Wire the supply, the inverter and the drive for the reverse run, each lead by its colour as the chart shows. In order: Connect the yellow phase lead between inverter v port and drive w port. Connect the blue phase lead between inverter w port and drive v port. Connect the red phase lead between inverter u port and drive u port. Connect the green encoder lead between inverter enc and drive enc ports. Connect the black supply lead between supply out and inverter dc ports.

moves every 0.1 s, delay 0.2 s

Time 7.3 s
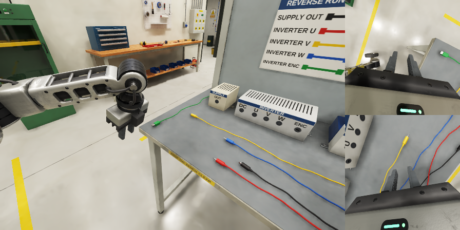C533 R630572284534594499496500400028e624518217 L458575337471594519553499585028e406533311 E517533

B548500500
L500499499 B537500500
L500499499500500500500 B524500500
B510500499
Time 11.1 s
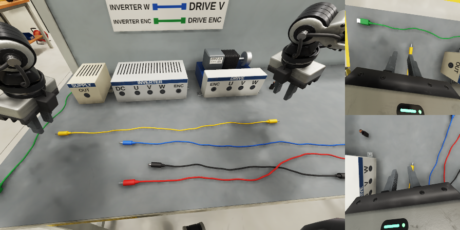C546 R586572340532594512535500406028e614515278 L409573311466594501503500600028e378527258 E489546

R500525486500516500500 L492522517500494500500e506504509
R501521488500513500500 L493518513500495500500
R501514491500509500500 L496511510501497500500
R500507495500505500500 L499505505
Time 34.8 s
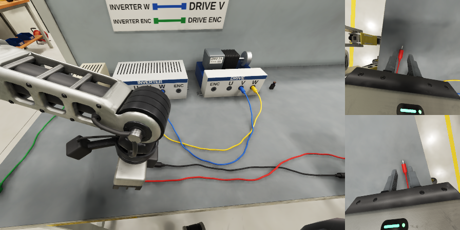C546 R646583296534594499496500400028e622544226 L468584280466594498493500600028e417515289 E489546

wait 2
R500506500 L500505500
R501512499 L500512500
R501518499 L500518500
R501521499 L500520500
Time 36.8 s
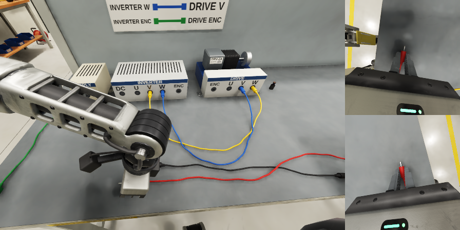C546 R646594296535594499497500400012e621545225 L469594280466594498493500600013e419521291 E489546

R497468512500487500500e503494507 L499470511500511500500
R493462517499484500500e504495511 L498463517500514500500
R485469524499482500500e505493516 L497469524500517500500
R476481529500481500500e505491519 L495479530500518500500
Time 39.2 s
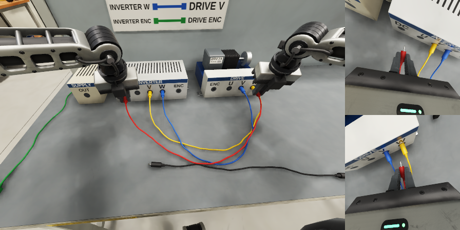C546 R571578357501594534600500496012e613519282 L454577347493594533598500520013e403517283 E489546

R491500504500495500500e496497505 L499500505500505500500
R497500501
hold
hold
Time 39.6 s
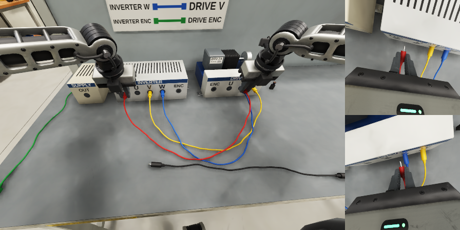C546 R564578360497594534600500508012e610518285 L453578351497594534600500508013e403518283 E489546

hold
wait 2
R493505501501500500500 L507505502
R486510502 L514511504501500500500
R482513503 L518514505
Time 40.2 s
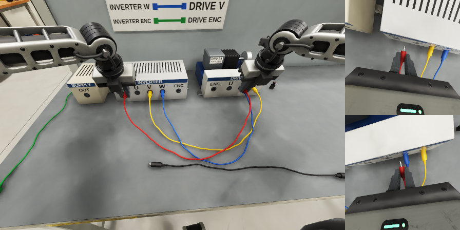C546 R563579360497594534600500508012e610518286 L454578351497594534600500508013e404518284 E489546

R482512503 L517513505
R486509502501500501500 L513509503
R493505502 L507505502
R497501503 L502502503
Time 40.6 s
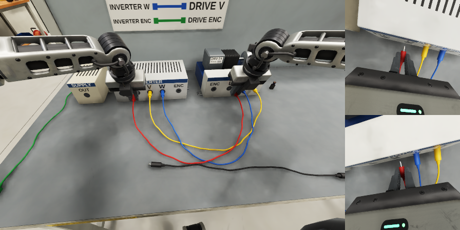C546 R556584361497594535600500508012e606519290 L461583353497594535600500508013e409521287 E489546

R499500505 L501501505
R500500505 L500500505
R500500505 L500499505
R499500505 L499499505
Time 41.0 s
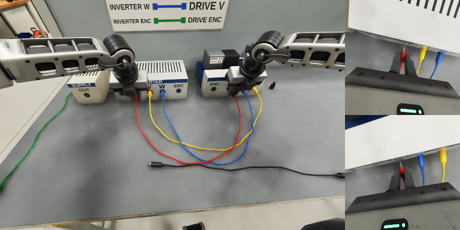C546 R555584363497594535600500508012e605519291 L462584355497594535600500508013e411522288 E489546

R499500506 L499500506
R499500509 L499500508501500500500
R499500513 L499499511
R499501515 L499499513
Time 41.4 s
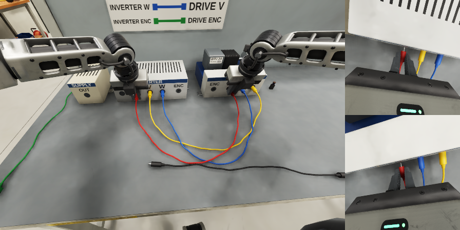C546 R555584365497594534600500508012e604519293 L462584357497594535600500508013e412522289 E489546

R499501513 L499499512
R499501513 L499500513
R499501511 L499500512
R500501510502500500500
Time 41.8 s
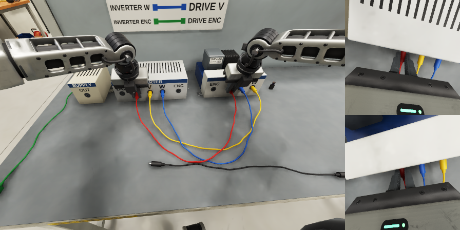C546 R555584368497594534600500508012e602519296 L461584360497594533600500508013e414523290 E489546

hold
hold
R500501506 L500500506
R500501503 L500500503
R500501500501500500500 L500500500501500500500
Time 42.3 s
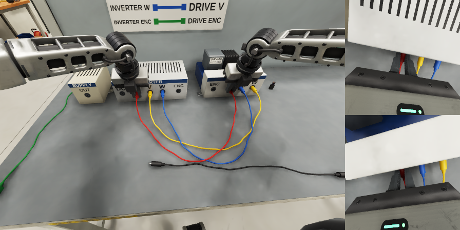C546 R555584368497594534600500508012e602519295 L461584359497594534600500508013e414523290 E489546

R500501498500500500500 L500500498
hold
hold
R500501499499500500515 L500500499500500500515
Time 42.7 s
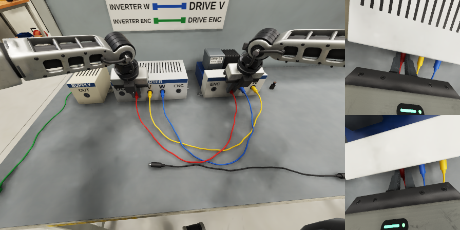C546 R555584366497594535600500508012e603519294 L461584358497594535600500508013e413522288 E489546

hold
hold
R501500501
L500500501
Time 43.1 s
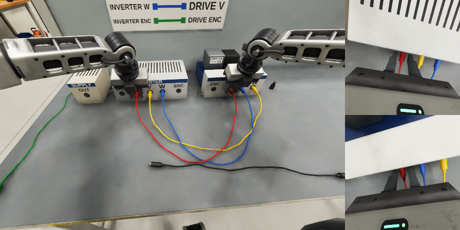C546 R555584366497594534600500508027e603519294 L462584358497594535600500508028e413522289 E489546

R500500500
hold
hold
R500499500 L499492494497500499500
R500497499 L496484487494501499500
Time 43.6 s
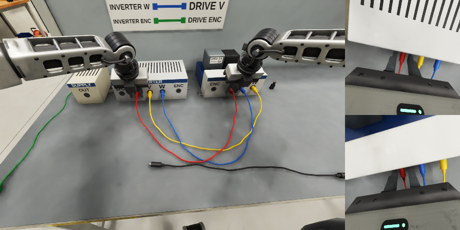C546 R555584367497594534600500508027e603519294 L461584359497594535600500508028e413522289 E489546

R500494497 L486481476493501500500
R501493496500501500500 L476485466491501500500
R502491494500502500500 L467491461491501499500e464491478
R502489492500503500500 L463497459492501499500e462493474
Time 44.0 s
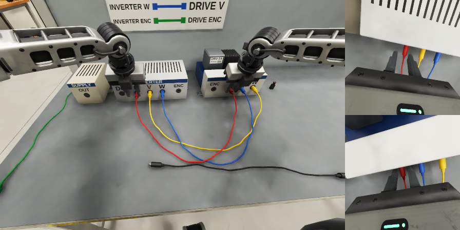C546 R555583366497594534600500508027e603518293 L457578351498596527600500507028e406518285 E489546

R505488490500503500500 L461500459492500500500
R507489488500504500503 L461501459492500500503
R509490487500504500500 L461501459492501500500
R510491486500504500500 L461502460492501500500
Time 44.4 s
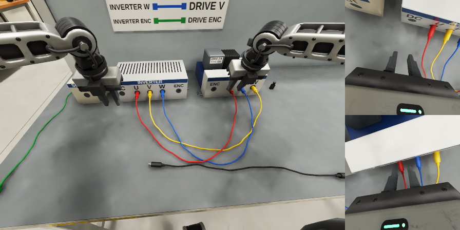C546 R557578362499594534600500504028e606517290 L442576334499599515600500506028e390517273 E489546

R511493486500505500500 L462503459492500500500
R512495486500505500500 L462504459492500500500
R512495485500505500500 L462504459492501499500
R512495485500505500500 L462505459493501499500
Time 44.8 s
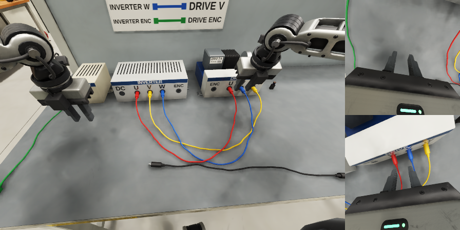C546 R561575356501594534600500497030e611518284 L426577316500600505600500505031e377518257 E489546

R513496486500505500500 L463506459493501500500
R513496486500505500500 L463507459492500500500
R511496487499504500500 L463507459492500500500
R509496488499504500500 L463507459493501500500
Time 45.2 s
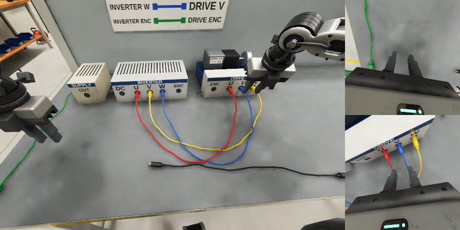C546 R567573350503594535599500489030e615520278 L410579299501600495600499504031e370522239 E489546

R508497490500504500500 L464508459493501501500
R507498492 L466508461493501501500
R505498495500502499500 L473506469494500500500
R503499497 L481504479496500500500
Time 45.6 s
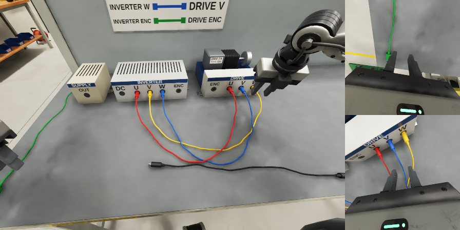C546 R571571345505594534599500484030e618521273 L394582281501599484600500503031e367526220 E489546

R502500498 L490503490
L497501497
hold
hold
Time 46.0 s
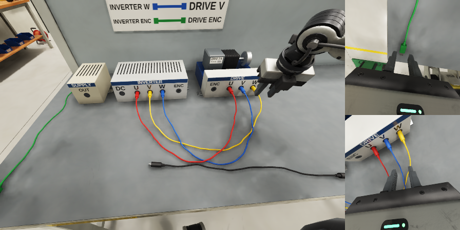C546 R572571343507594534598500482030e618521273 L387584273501598480600500503031e367527215 E489546

hold
L501505501
L501512501500499500500
L500518501
L500520501500499500500
L500517500
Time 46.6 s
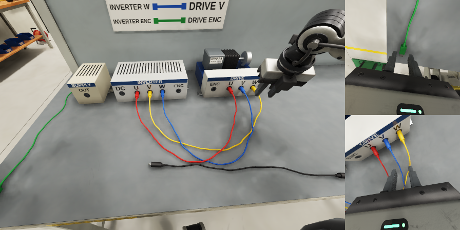C546 R572571343507594534598500482030e618521273 L387587273501598480600500504031e367527216 E489546

L500512500500499500500
L500506500
L500503500
L500503500500500500469
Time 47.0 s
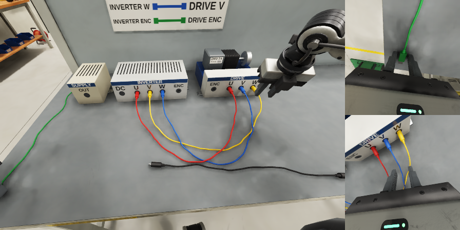C546 R572571343507594534598500482030e618521273 L387594274501598480600500505031e367528216 E489546

hold
hold
hold
hold
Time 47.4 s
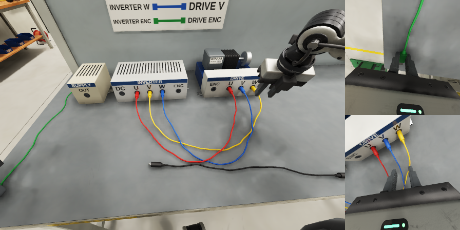C546 R572571343506594534598500482030e618521273 L387594274501598480600500505016e367528217 E489546

hold
L500493499499500500500
L502482499498500500500
L508468499496498500500
L516458497494497499500
L522454495493496499500e501489513
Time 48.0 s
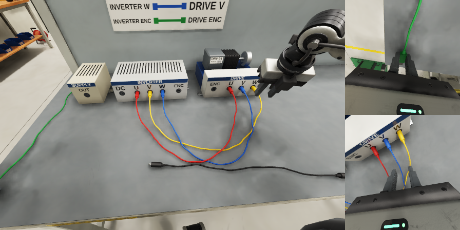C546 R572571343507594534598500482030e618521273 L389586273501597477600500506016e367527217 E489546

L526454493493494499500e502486515
R500500500 L529456490492494499500
L531459486491493499500
L533463482490493498500
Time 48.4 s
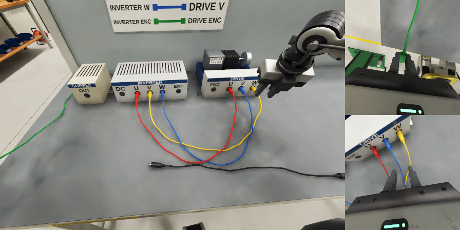C546 R572571343507594534598499482030e618521273 L400567270504595468599500513016e367522223 E489546

L534466478491493498500e503485510
L535468475491492498500e503483506
L537470475490491497500
L541473479490490496500
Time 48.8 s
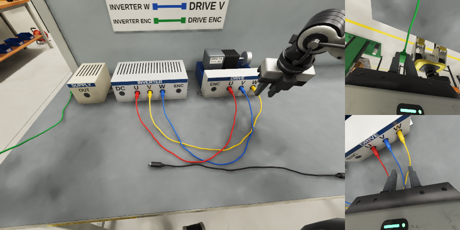C546 R572571344507594534598500482030e618521273 L414552261510590457597501524016e368516227 E489546

L544475484491490496500
L548478492491488496500
L550482501492487496500e511479525
L550486511493486496500e514478528
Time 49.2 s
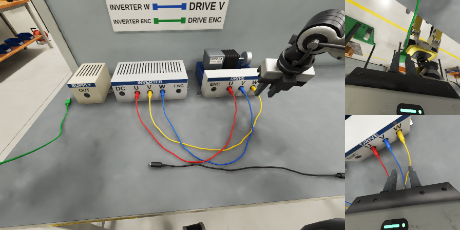C546 R572571344507594534598499482030e618521273 L432541255521583448593500538016e370510234 E489546

L550489518494486496500e516481531
L550492521495486496500e517484532
L550494523496486496500e519486531
L550495524496486496500e520487529
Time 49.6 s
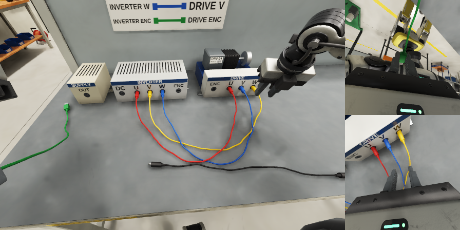C546 R572570344507594534598499482030e618521273 L453536261535576446584501555016e377501247 E489546

L549496525497486496500e521490528
L549499526498486496500e521491526
L549502526498486497500e524491526
L548505527499486498500e526492525
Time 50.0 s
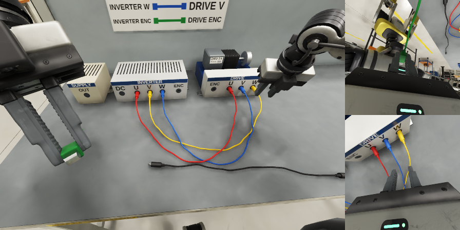C546 R572571343507594534598499482030e618521273 L474534271548572450572500570016e387496259 E489546

L547507527500486498500e527493524
L546511528501486499500e529494523
L546514528501486500500e532494522
L545516529502487501500e534495521
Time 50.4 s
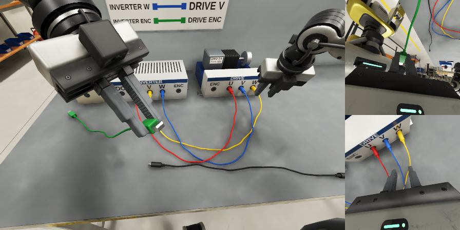C546 R572571344507594534598499482030e618521273 L494537282558571459557501582016e399493270 E489546

L542516528502488501500e534496519
L533514522502490501500
L523511516502493501500
L512506510501496500500
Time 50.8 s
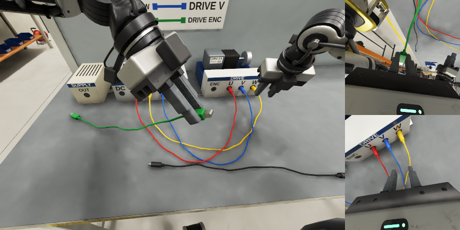C546 R572571343507594534598499482030e618521273 L511543292562573470543501590016e412491278 E489546

hold
hold
L500500500
hold
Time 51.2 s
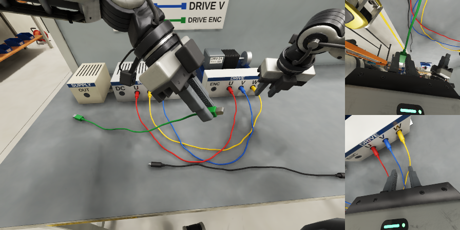C546 R572570344507594534598500482030e618521273 L514545295563573473540500592016e415491279 E489546

Le498505502
Le494517507
L500500500e492527511
Le492532512
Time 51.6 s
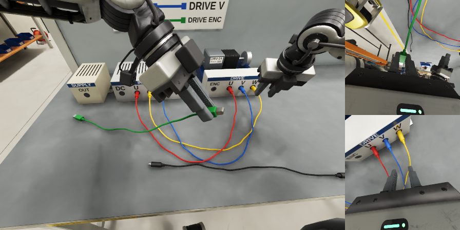C546 R572570344507594534598500482030e618521273 L514545294563573473540500592016e414494281 E489546

Le494534511
Le498535511
Le499536510
Le502537509
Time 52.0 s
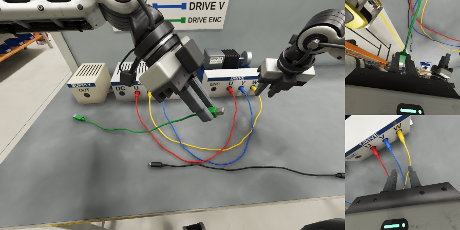C546 R572570343507594534598500482030e618521273 L514545294563573473540500592016e411508285 E489546

Le505538508
Le508538507
Re500499500 Le511539506
L502504502501498501500e511532504
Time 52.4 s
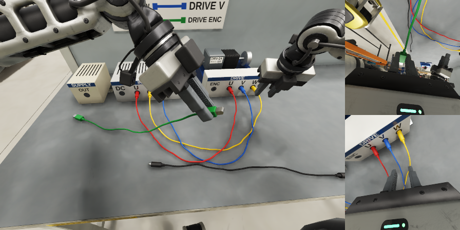C546 R572570343507594534598500482030e618521273 L514545294563573473540500592016e413524289 E489546

L505511508501495504500e510515503
L509519513502492506500
L513528519503489509500
L515533523504487511500
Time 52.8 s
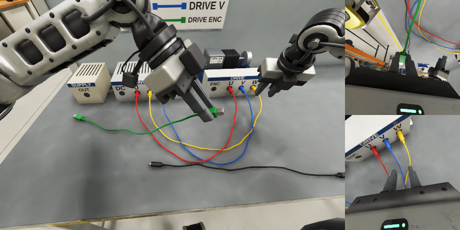C546 R572571344507594534598500482030e618521273 L516549298561576478533500594016e418533290 E489546

L516534524503486511500
L516534524503485511500
L515534524502485512500
L515534525501486512500
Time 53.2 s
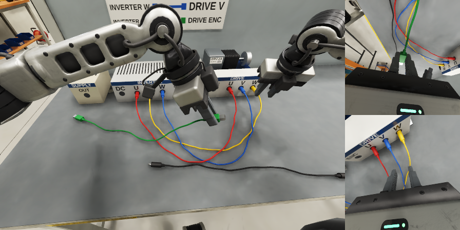C546 R572571343507594534598499482030e618521273 L523564308550586493514500599016e427531293 E489546

L515534524501486511500
L514535523500486511500
L512535521500486511500
L508533518500488510500
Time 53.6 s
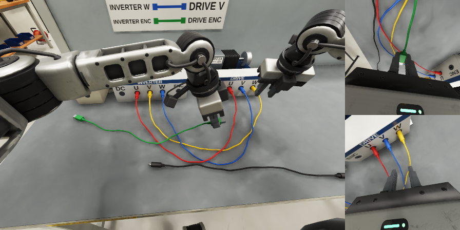C546 R572571343507594534598499482030e618521273 L529579318535594502493501600016e441531295 E489546

L504529513499490508500e525513497
L501523508499492506500
L500516505499495504500
L499509503500497502515
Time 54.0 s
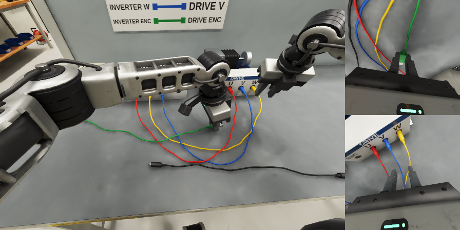C546 R572571343507594534598499482030e618521273 L531591324522597505477500597016e452535293 E489546

hold
L500501500
hold
hold
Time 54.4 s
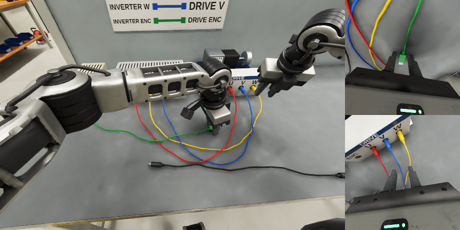C546 R572570344507594534598500482030e618521273 L531594325520598506474500597031e454535293 E489546

hold
R497501499500503501500 L500490500499502501500
R493502497500505501500 L499478500499503503500
R489503495500508500500 L493464501499505505500
R486504494500510500500 L484459501499508507500
R484505493500511500500e492491513 L468469503499509507500
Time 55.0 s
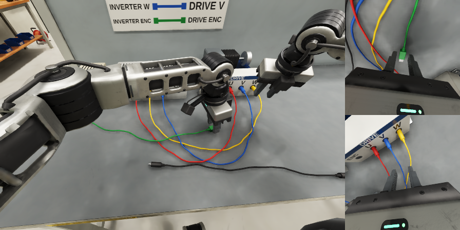C546 R570571343508594534597500477030e617520274 L530587325517598504478500597031e455530293 E489546

R484505492500512500500 L454485505499508507500
R484505493500512500500 L446495506499507506500
R484506493500512500500 L445499505499507506500
R484505493500512500500 L445500505499507507500
